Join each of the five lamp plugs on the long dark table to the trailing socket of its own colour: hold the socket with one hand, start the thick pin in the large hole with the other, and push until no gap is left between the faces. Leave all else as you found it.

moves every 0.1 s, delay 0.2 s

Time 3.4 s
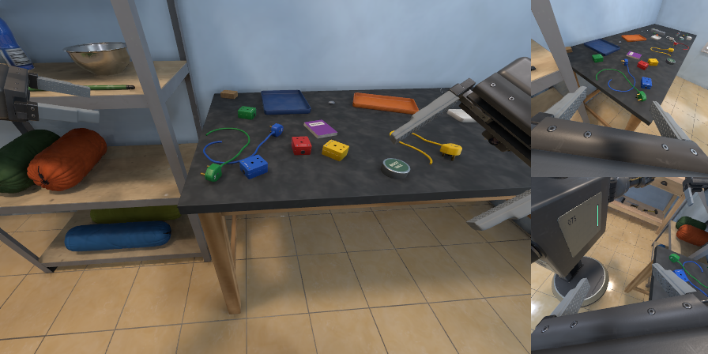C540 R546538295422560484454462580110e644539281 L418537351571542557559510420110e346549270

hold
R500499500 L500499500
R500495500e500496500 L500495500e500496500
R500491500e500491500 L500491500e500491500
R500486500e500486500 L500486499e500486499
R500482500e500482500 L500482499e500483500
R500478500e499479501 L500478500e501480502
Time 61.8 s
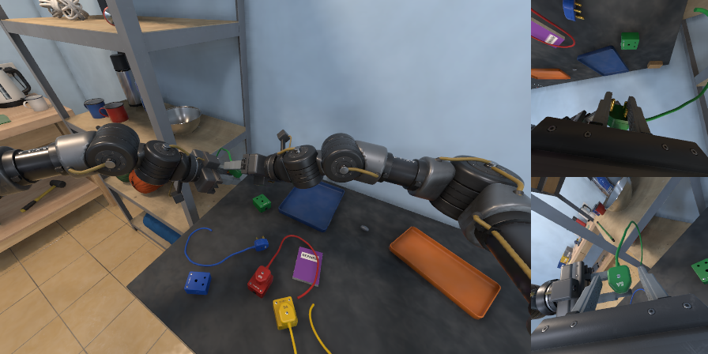C540 R479590369425541552565559549064e594565320 L479597368565558548454479587027e376553311

R500499500500500500460
R501500500500500500490
R501500500500500500490 L500500499500500500525
R501500500500500500490
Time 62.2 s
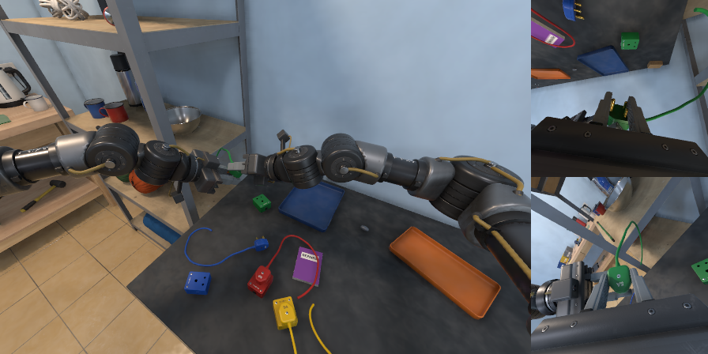C540 R479590369425541552565559549037e593565320 L479597368565558548454479587027e376553311

hold
hold
hold
hold
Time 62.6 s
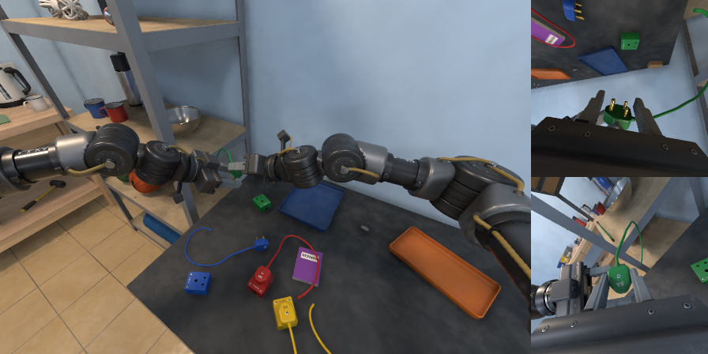C540 R479590369425541551565559549037e594565320 L479597368565558548454479587052e376553311

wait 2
L495495496
L489490492
L483485488503502502500
R499499500500500499500 L481487486507506505530
R501498507501500497500 L487499494516514512500
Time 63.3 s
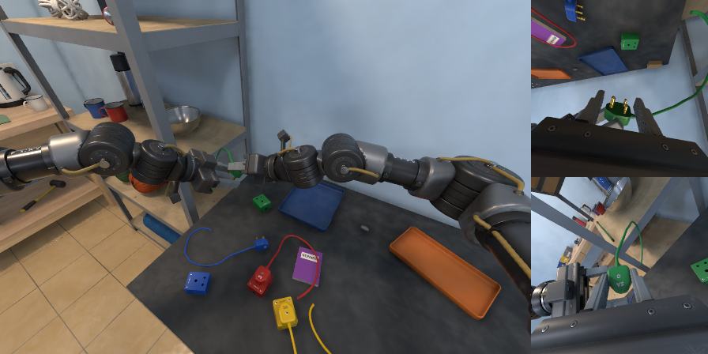C540 R479590369425541551565559549037e593565320 L476595367565558548454479586052e374552309

R503496516503501493500 L497515504524522518500e499505500
R505494530505501487500 L506528512530528523500e507510507
R507491541506500482500 L509532515534531525500
R508490546506500479500 L509535515536532525500
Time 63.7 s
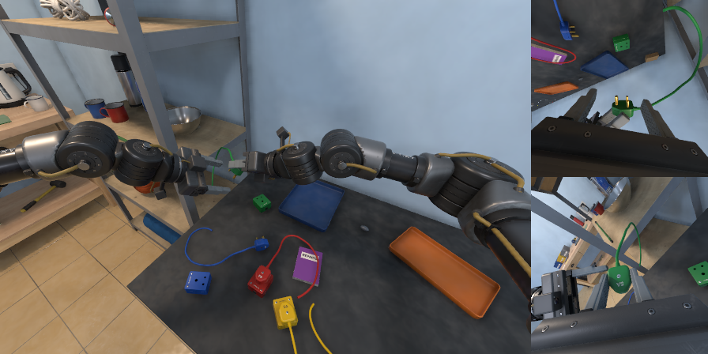C540 R480590372427543552568555549037e592563321 L472595365565558549475456586082e370551306

R508487547506500478500 L509533516536532525500
R508488546506499477500 L509534515536531525500e514514511
R509488546505499478500 L510534515536531526500e516512512
R510496542504499480500 L510534516537531525500e517511512
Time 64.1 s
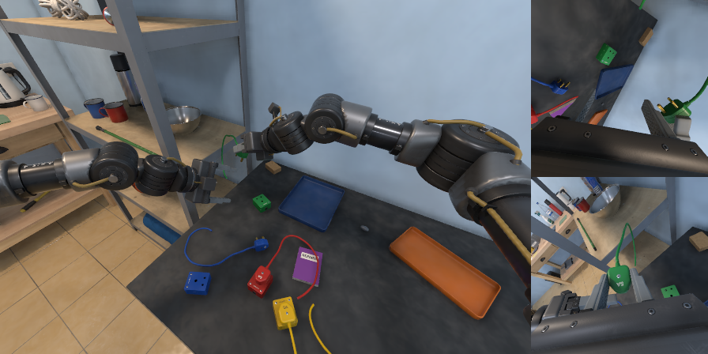C540 R482586389440557556579531553037e581548324 L475608371567557548529421555082e374557309

R509506534503499482500 L510534516537531525500
R507524520503499488500 L509533516537531525500
R506538507502499494500 L510533515537531526500
R505538499501500498500 L510534515537530525500
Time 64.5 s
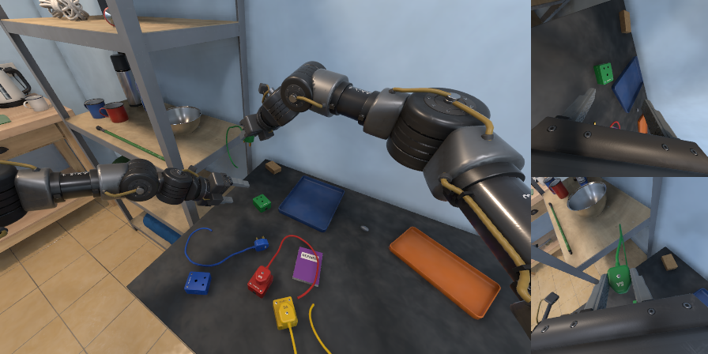C540 R486584406456569558583505556037e562537324 L479622377568556547567426492082e381562314

R504525498 L511533515536530525500
R501511498 L508528513531526521500
L505521510525520516500e519504509
L502513505515512510500e511502505
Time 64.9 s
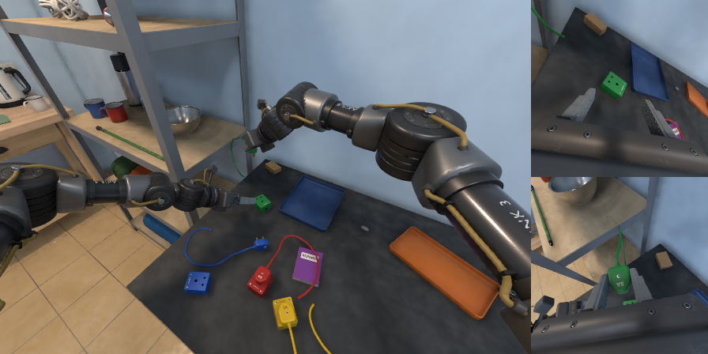C540 R488597408460570559583499556037e561543324 L483636383568556547569472433082e390567319

L502505502507505505500e505500502
Le502500501
hold
hold
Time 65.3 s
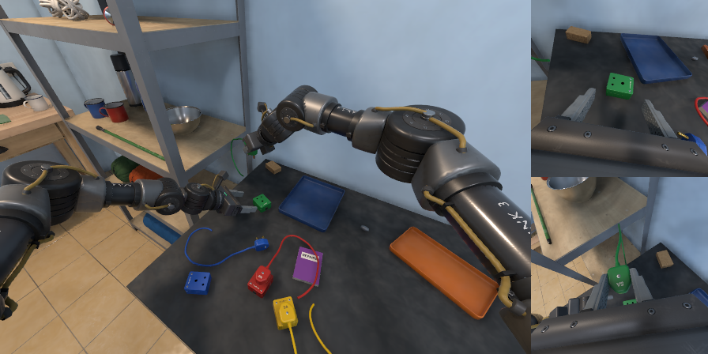C540 R488598407460570559583499556037e561544325 L485642386569556547556500417082e396568322

hold
hold
R501505499 L504504503
R501511498 L509510506
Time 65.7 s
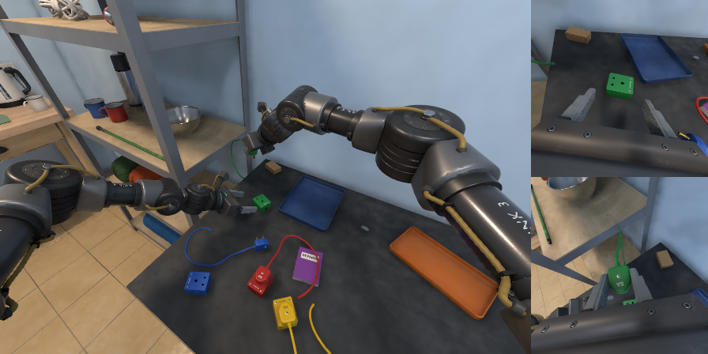C540 R488598407460570559583499556037e561544325 L485642386568556547556501417082e396568322

R502519498 L516518510
R502526497 L519522513500499500500
R503530496 L519522512
R502530496 L514516509500499500460
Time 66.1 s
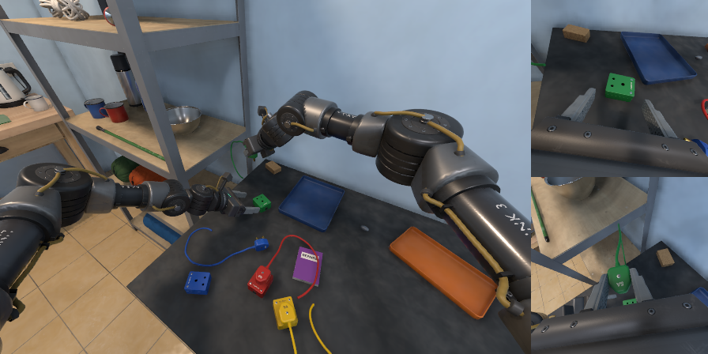C540 R488602407460570559583499556037e562546325 L488646389569556547556500417082e400571323

R503530496499499500500 L508510505500500500460
R502531495 L504505502500500500460
R503531494 L501501501500500500460
R504531492 L500500500500500501490
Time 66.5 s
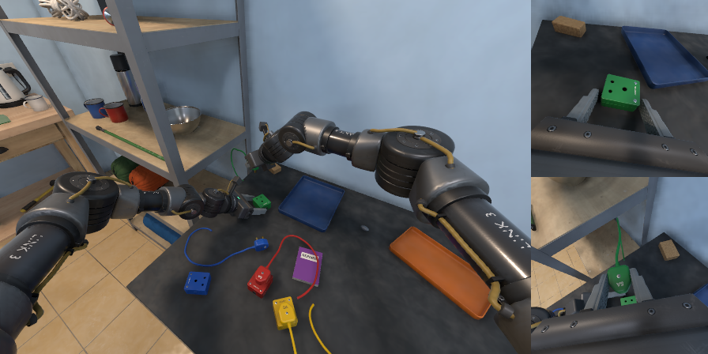C540 R489614405460571558582500557037e563554325 L494653392568556547557500418065e409578325

R508532488e512516499 L500500500500500501490
R511532485 L500500500500500500490
R511528484
R509523486
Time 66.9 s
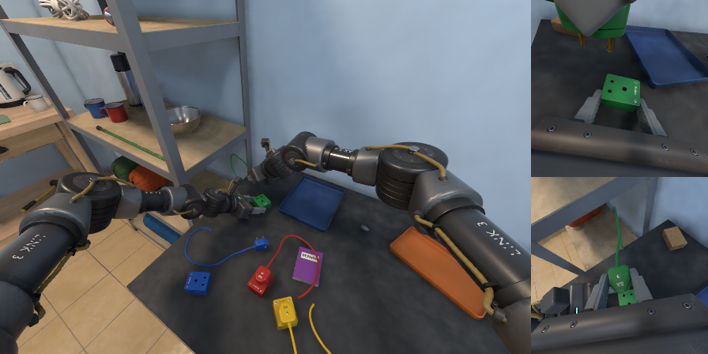C540 R491627402460571558582500557037e567562325 L495653393568556547557500418059e409578325

R505514492
R502507496
R501502499
hold
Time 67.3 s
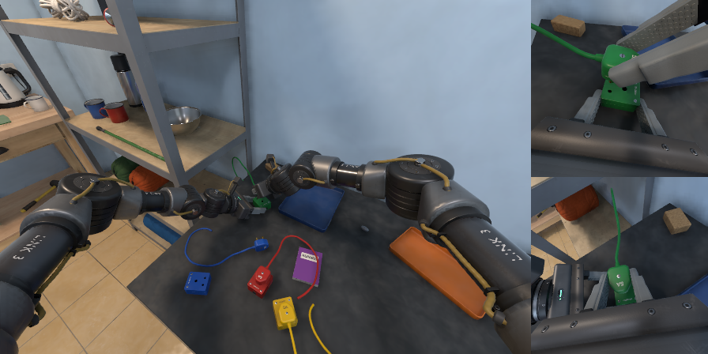C540 R494637397460571558582500557037e572567324 L495653393568556547557500418059e409578325

hold
R500504500499500500500
R500509501499500499500
R500513501499500499500
